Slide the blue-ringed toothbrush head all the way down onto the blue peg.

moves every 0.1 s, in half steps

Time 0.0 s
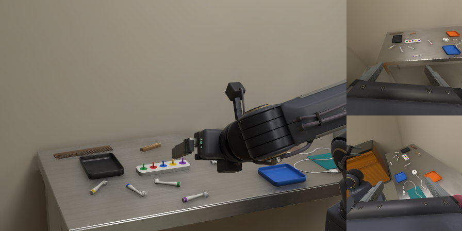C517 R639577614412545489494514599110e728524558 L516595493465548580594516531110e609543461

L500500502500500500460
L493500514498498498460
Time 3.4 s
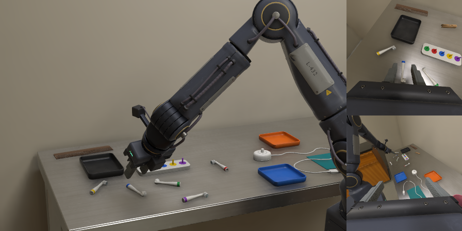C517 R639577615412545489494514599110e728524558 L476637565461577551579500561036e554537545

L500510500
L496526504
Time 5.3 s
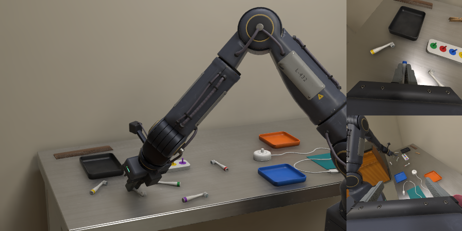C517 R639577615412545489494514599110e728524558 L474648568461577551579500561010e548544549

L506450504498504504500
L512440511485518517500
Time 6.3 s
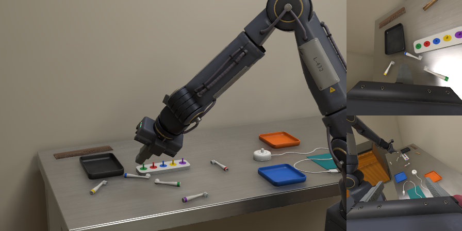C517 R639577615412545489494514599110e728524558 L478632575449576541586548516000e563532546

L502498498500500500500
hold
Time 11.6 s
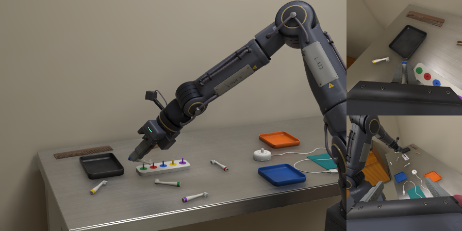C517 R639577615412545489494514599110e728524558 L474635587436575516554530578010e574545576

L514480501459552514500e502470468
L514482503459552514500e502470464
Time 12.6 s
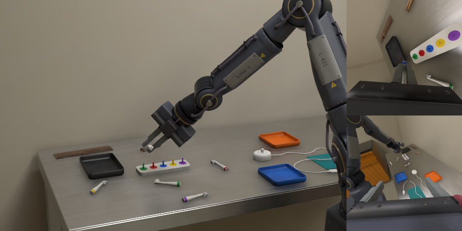C517 R639577615412545489494514599110e728524558 L482630591433571521565570471010e576534562

L518498511457548518500
L519498513457548518500
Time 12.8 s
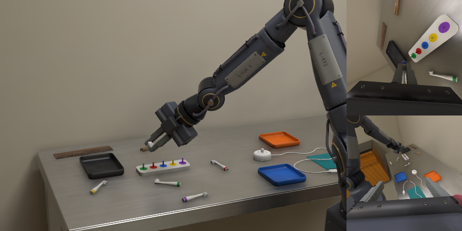C517 R639577615412545489494514599110e728524558 L484630592432570522554568451010e576533562

L519498513455548518500
L519502513455548518500
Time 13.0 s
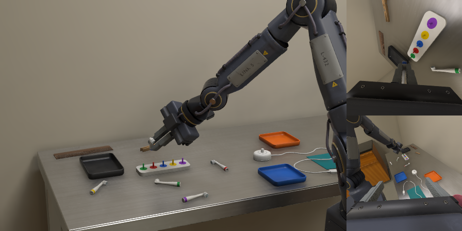C517 R639577615412545489494514599110e728524558 L486629593431569522543564436010e578533563

L517504513455548518500
L517504513455548520500
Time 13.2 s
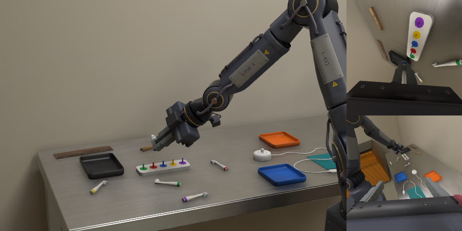C517 R639577615412545489494514599110e728524558 L488630595430568523522551417010e579533564

L516506511455546520500
L516508511457546520500
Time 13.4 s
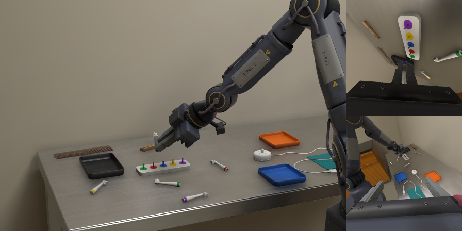C517 R639577615412545489494514599110e728524557 L489631597429566524504538408010e581534565

L516510511455546520500
L516512511455546520500
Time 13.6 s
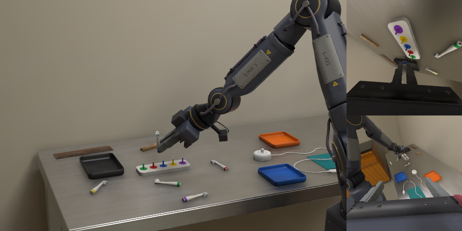C517 R639577615412545489494514599110e728524557 L491632598429565526486522404010e582534567

L514514511457542520500
L512518509467532514500
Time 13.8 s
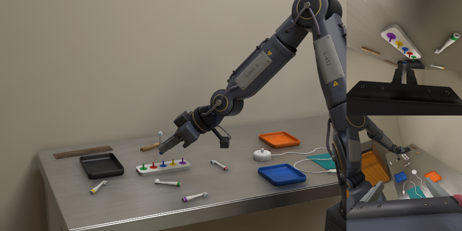C517 R639577615412545489494514599110e728524557 L492634599428564526471507405010e583536570

L508520504480520509500
L504514500
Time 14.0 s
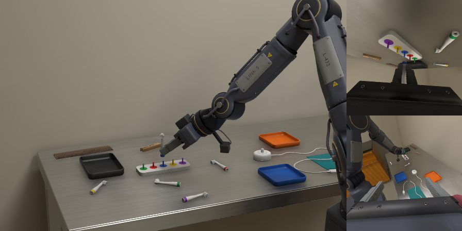C517 R639577615412545489494514599110e728524557 L493636600428564527465500406010e584538572

L502504498498502502500
hold
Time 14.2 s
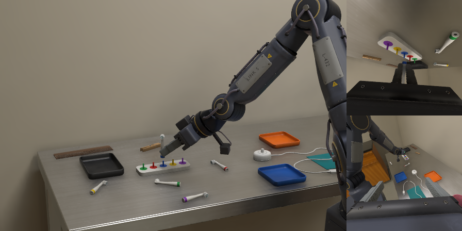C517 R639577615412545489494514599110e728524557 L493636600428564527465500406010e584538573

hold
L502504500
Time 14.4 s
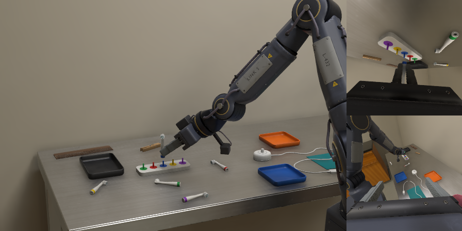C517 R639577615412545489494514599110e728524557 L493636600428564527465500406010e584538573

L502510502
L500510500
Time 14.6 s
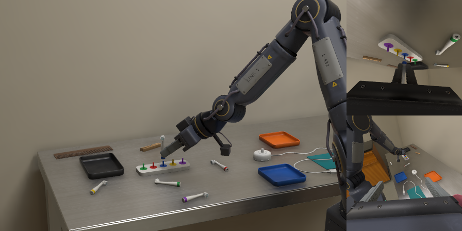C517 R639577615412545489494514599110e728524557 L493638600428564527465500406010e584539574

L500508498
L500506498
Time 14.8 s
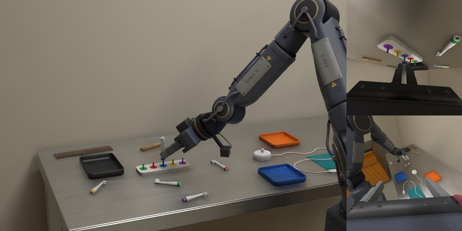C517 R639577615412545489494514599110e728524557 L493638600428564527465500406010e583540574

L502508498
L500508498
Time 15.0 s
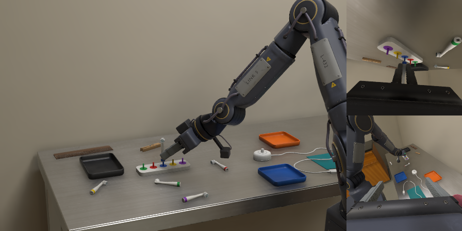C517 R639577615412545489494514599110e728524557 L493639600428564527465500406010e583540575

L500508498
hold
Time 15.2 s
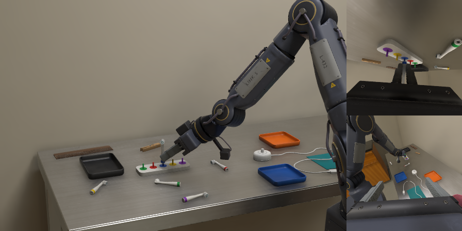C517 R639577615412545489494514599110e728524557 L493640600428564527465500406010e582541575

hold
hold
L502504498
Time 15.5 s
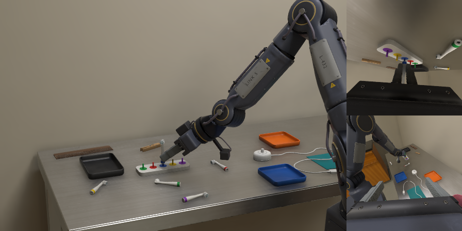C517 R639577615412545489494514599110e728524557 L493640600428564527465500406010e582541576

L502510498
L500510498
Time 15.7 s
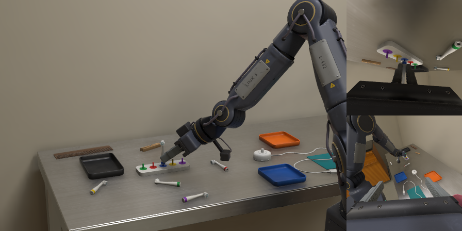C517 R639577615412545489494514599110e728524557 L493641600428564527465500406010e582541576

L500508498
L500504498
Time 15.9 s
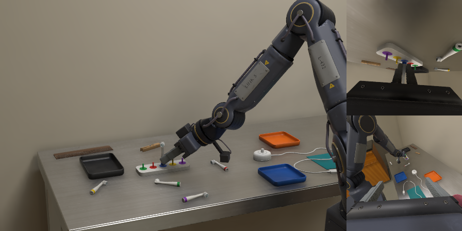C517 R639577615412545489494514599110e728524557 L493642600428564527465500406010e581542577

L502502498
hold
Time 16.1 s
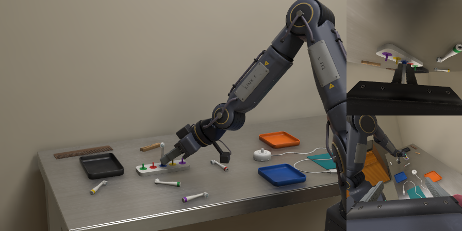C517 R639577615412545489494514599110e728524557 L493643600428564527465500406010e581542577

hold
L500500498500500498515
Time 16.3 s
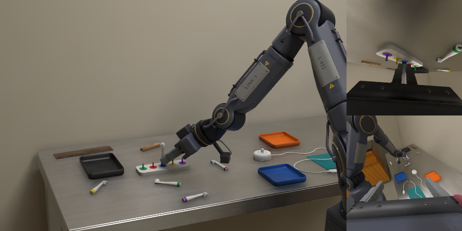C517 R639577615412545489494514599110e728524557 L493643600428564527465500406010e582542577

L500500498500500498511
hold
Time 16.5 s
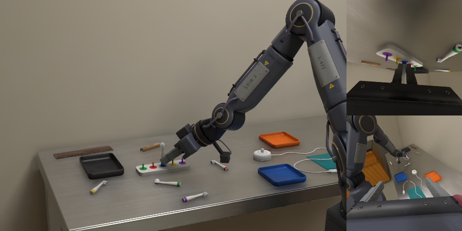C517 R639577615412545489494514599110e728524557 L493643600428564527465500406010e581542577

hold
hold
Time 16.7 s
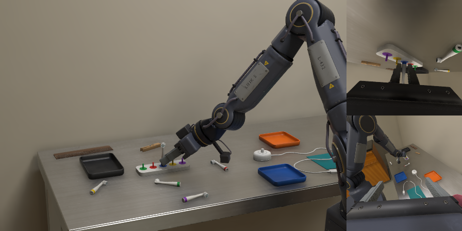C517 R639577615412545489494514599110e728524557 L493643600428564527465500406021e581542577

hold
L506494496
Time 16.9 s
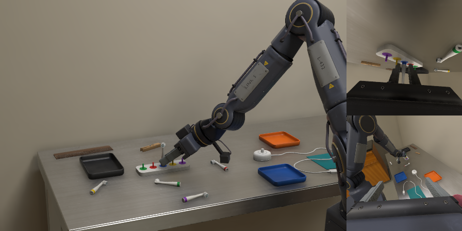C517 R639577615412545489494514599110e728524557 L493643600428564527465500406021e581542577

L516484493
L533464488500500500540
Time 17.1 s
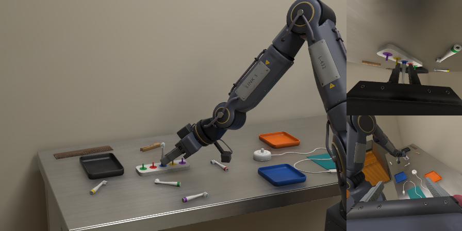C517 R639577615412545489494514599110e728524557 L494642599428564527465500406021e582541576

L551440480500500500540
L559420477500500500540
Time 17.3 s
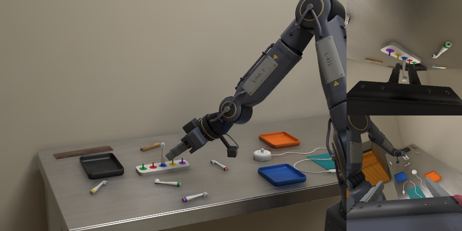C517 R639577615412545489494514599110e728524557 L498638598428564527465500406021e588536572

L557412479500500500540
L545416482500500500540
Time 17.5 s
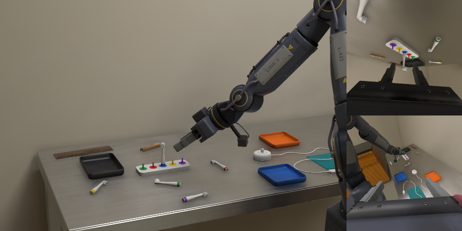C517 R639577615412545489494514599110e728524557 L505627595428564527465500406052e597531566

L529432487500500500540
L514456493500500500540
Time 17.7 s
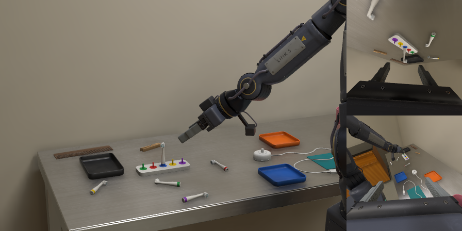C517 R639577615412545489494514599110e728524558 L509620594429564527465500406081e603527560

L506478496500500502529
hold
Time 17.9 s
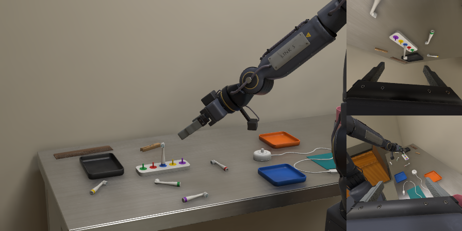C517 R639577615412545489494514599110e728524558 L509618594429564527465500406103e606527558

hold
hold
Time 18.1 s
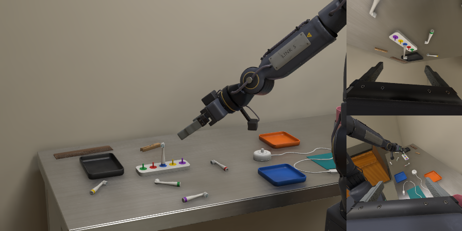C517 R639577615412545489494514599110e728524558 L510617594428564527465500406110e606527559

hold
hold
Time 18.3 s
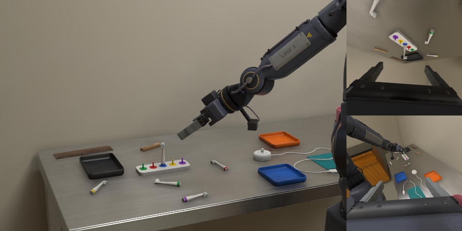C517 R639577615412545489494514599110e728524558 L509617594428564527465500406110e606527559

hold
hold
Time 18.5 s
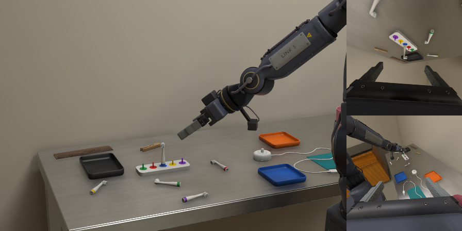C517 R639577615412545489494514599110e728524558 L509617594428564527465500406110e606527559

hold
hold
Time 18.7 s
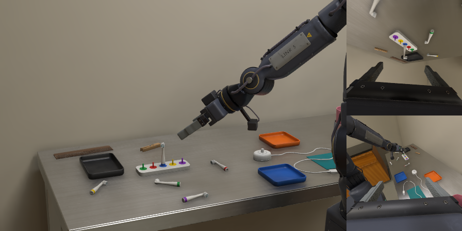C517 R639577615412545489494514599110e728524558 L509617594428564527465500406110e606527559

hold
L500498498
done
